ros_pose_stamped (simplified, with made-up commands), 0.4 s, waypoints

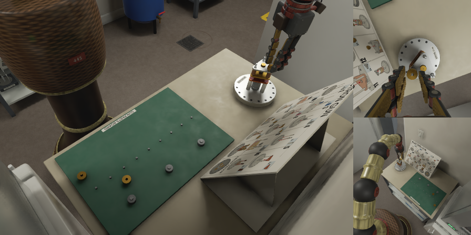R 683 431 158, -1 0 -100, -94 33 1, 29. Base. Camera 935 -236 666, -45 44 -78, 68 73 2
pose: {position: {x: 0.6834, y: 0.4308, z: 0.1580}, orientation: {x: 0.580, y: -0.815, z: -0.001, w: 0.005}}
gripper: {position: 0.0286}
base: {forward: 0.0000, left: 0.0000, turn_left: 0.000}

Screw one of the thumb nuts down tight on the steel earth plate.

pose: {position: {x: 0.6828, y: 0.4307, z: 0.1584}, orientation: {x: 0.877, y: -0.481, z: -0.004, w: 0.001}}
base: {forward: 0.0002, left: 0.0000, turn_left: 0.000}
